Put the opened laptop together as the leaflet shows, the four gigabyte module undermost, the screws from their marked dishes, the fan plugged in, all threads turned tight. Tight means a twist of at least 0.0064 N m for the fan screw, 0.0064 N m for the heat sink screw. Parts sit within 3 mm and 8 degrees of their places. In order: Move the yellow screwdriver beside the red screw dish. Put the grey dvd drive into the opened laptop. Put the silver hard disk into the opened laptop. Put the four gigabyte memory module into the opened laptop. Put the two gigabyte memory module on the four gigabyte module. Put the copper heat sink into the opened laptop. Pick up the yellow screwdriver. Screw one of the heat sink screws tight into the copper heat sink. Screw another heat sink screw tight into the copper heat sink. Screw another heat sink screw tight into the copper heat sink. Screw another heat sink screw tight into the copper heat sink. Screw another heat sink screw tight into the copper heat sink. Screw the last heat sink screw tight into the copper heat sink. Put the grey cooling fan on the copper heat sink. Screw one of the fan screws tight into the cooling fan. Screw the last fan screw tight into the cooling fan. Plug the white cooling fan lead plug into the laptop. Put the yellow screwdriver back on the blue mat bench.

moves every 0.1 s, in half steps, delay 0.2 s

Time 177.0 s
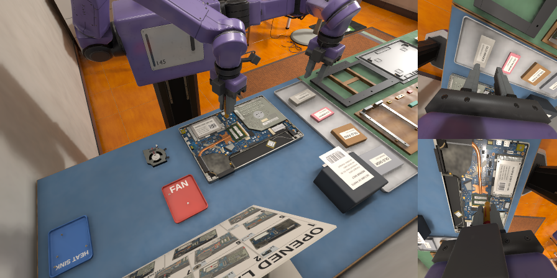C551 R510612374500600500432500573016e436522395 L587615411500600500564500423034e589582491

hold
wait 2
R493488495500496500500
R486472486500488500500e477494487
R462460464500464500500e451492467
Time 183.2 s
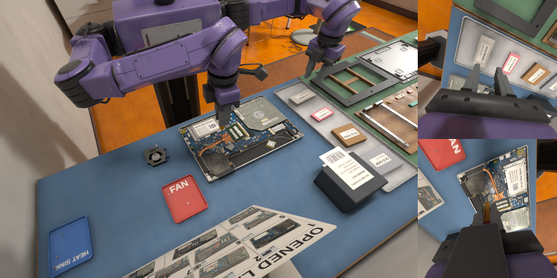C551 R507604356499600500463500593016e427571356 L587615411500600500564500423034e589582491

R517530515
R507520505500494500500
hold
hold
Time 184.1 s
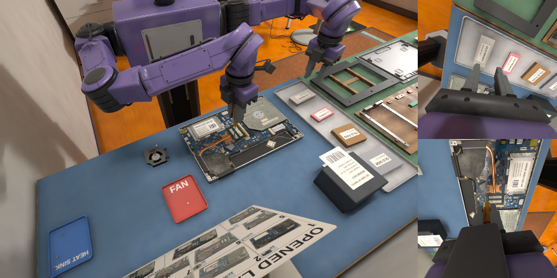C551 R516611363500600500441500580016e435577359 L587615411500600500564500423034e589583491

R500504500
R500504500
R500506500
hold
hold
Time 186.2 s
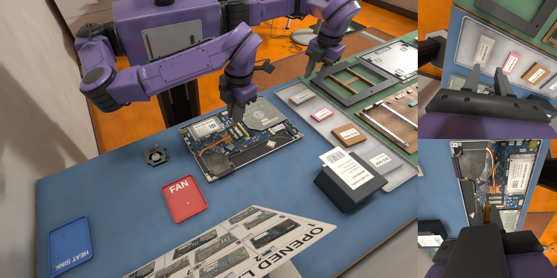C551 R515610362500600500441500581016e434577358 L587615411500600500564500423034e589583491

R500506500
R500506500
hold
R500504500
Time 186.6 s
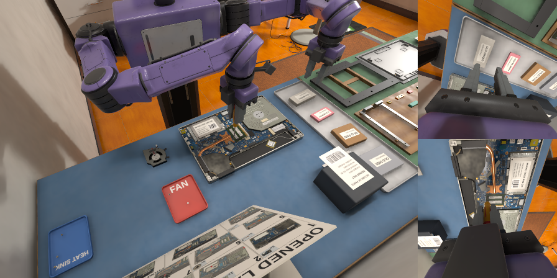C551 R516611362500600500441500581016e435577358 L587615411500600500564500423034e589583491

hold
hold
hold
hold
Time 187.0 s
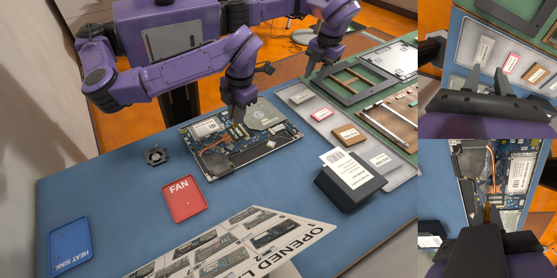C551 R516612363500600500441500581016e435578358 L587615411500600500564500423034e589583491

hold
R497498500
R497494500
hold
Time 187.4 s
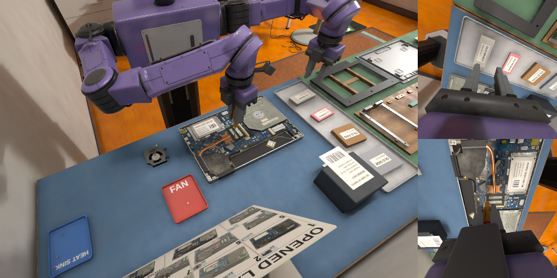C551 R516612363500600500441500581016e434578358 L587615411500600500564500423034e589583491

R500498500
R500502500
R500504500
R500504500
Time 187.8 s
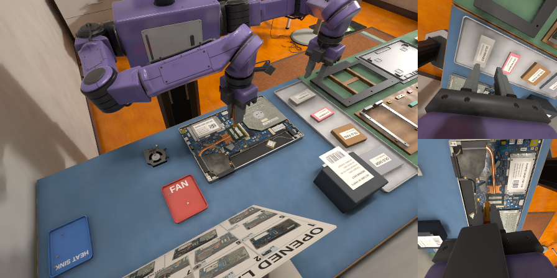C551 R515611362500600500441500581016e434577358 L587615411500600500564500423034e589583491

hold
hold
R500502500
hold
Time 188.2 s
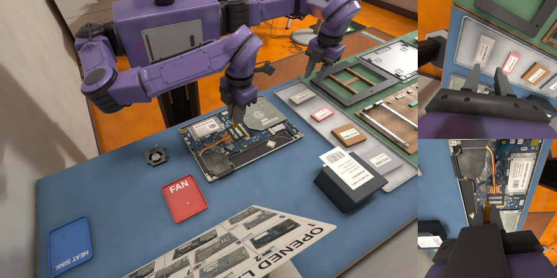C551 R516612362500600500441500581016e434578358 L587615411500600500564500423034e589583491

hold
hold
hold
hold
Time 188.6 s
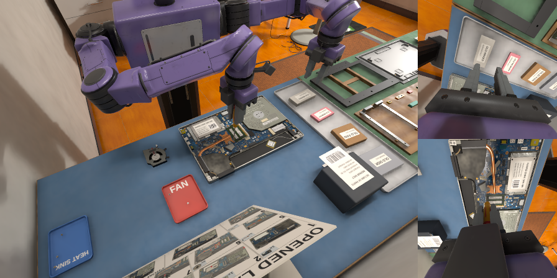C551 R516612362500600500441500581016e434578358 L587615411500600500564500423034e589583491

hold
hold
hold
hold
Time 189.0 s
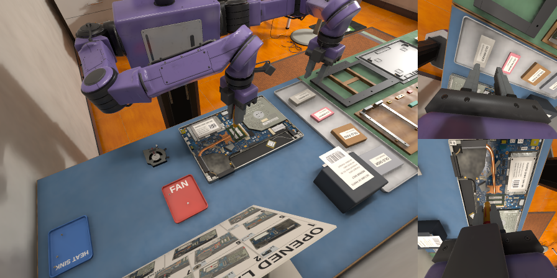C551 R516612363500600500441500581016e434578358 L587615411500600500564500423034e589583491

R499498498
R499494498
hold
R498496501
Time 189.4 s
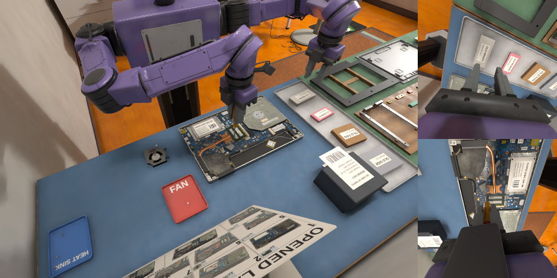C551 R516612362500600500441500581016e434578358 L587615411500600500564500423034e589583491

R498502501
R498504501
R500506500
hold
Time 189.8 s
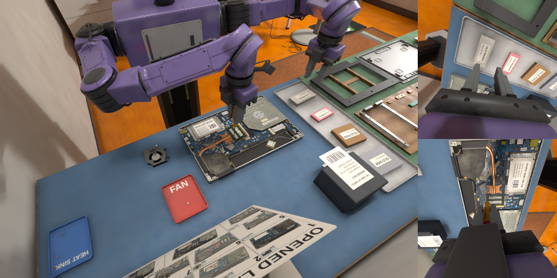C551 R515611362500600500441500581016e434577358 L587615411500600500564500423034e589583491

hold
hold
hold
hold
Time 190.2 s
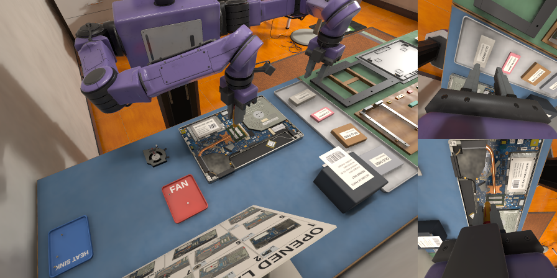C551 R516612363500600500441500581016e434578358 L587615411500600500564500423034e589583491

hold
hold
R499498498
R499494498
